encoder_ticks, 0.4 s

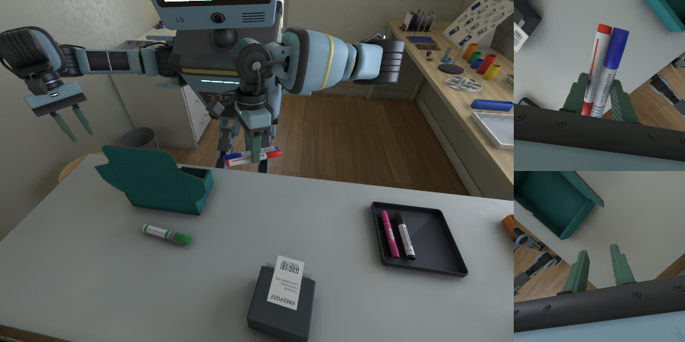R joints 139 61 -78 102 106 -95 -10, 523 -306 986, 17 25 -95, 82 -58 -1, 30. L joints 151 37 -94 102 105 -94 5, 520 164 980, 15 1 -99, -86 -49 -14, 33. Torso joints 278. Base. Camera 945 262 1359, -69 -14 -71, -18 98 -2
3633,2748,1155,3207,3255,969,1930,30,3769,2466,978,3211,3242,976,2105,33,278,0,0,2048

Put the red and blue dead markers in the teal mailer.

3632,2748,1155,3207,3255,969,1930,30,3747,2308,989,3174,3218,1015,2083,0,278,0,0,2048
